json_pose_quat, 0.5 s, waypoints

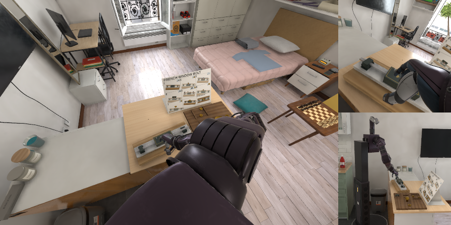R 280 -201 140, 12 36 -93, 95 -32 0, 34, tips 13 8 104, 12 71 105, 5 36 62, -8 34 55, -18 33 49. Base. Head -48 55. Camera 97 -57 810, 39 -42 -82, -74 -67 0
{"arm": {"position": [0.280, -0.201, 0.140], "rotation": [0.110, -0.797, -0.573, -0.156], "gripper": 0.034, "thumb": [0.013, 0.008, 0.104], "index": [0.012, 0.071, 0.105], "middle": [0.005, 0.036, 0.062], "ring": [-0.008, 0.034, 0.055], "little": [-0.018, 0.033, 0.049]}, "base": [0.000, 0.000, 0.000], "head": [-0.837, 0.959]}

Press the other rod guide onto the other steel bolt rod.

{"arm": {"position": [0.225, -0.250, 0.121], "rotation": [0.114, -0.785, -0.590, -0.152], "thumb": [0.012, 0.007, 0.104], "ring": [-0.008, 0.034, 0.054]}}
